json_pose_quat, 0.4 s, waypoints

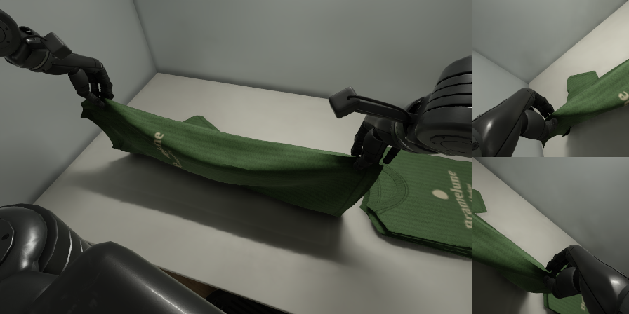R 405 -37 229, -5 -1 -100, 98 19 -6, 2, tips 16 41 123, 21 59 126, 4 58 124, -12 54 122, -28 55 109. L 302 522 241, -6 -1 -100, -98 -19 6, 2, tips 17 -42 123, 21 -60 126, 4 -58 125, -13 -53 122, -27 -54 109. Base. Head 29 49. Camera 86 40 557, 54 31 -78, 48 -88 -2
{"right": {"position": [0.405, -0.037, 0.229], "rotation": [0.017, -0.635, -0.772, 0.022], "gripper": 0.002, "thumb": [0.016, 0.041, 0.123], "index": [0.021, 0.059, 0.126], "middle": [0.004, 0.058, 0.124], "ring": [-0.012, 0.054, 0.122], "little": [-0.028, 0.055, 0.109]}, "left": {"position": [0.302, 0.522, 0.241], "rotation": [0.023, 0.771, -0.636, -0.020], "gripper": 0.002, "thumb": [0.017, -0.042, 0.123], "index": [0.021, -0.060, 0.126], "middle": [0.004, -0.058, 0.125], "ring": [-0.013, -0.053, 0.122], "little": [-0.027, -0.054, 0.109]}, "base": [0.000, 0.000, 0.000], "head": [0.498, 0.851]}

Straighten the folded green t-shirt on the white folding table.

{"right": {"position": [0.533, -0.011, 0.181], "rotation": [-0.010, -0.634, -0.773, -0.013], "gripper": 0.000, "thumb": [0.018, 0.060, 0.114], "index": [0.020, 0.044, 0.120], "middle": [0.005, 0.053, 0.122], "ring": [-0.012, 0.053, 0.122]}, "left": {"position": [0.447, 0.550, 0.184], "rotation": [-0.015, 0.772, -0.635, 0.011], "gripper": 0.000, "thumb": [0.018, -0.062, 0.114], "index": [0.020, -0.045, 0.120], "middle": [0.005, -0.052, 0.123], "ring": [-0.013, -0.053, 0.121]}}
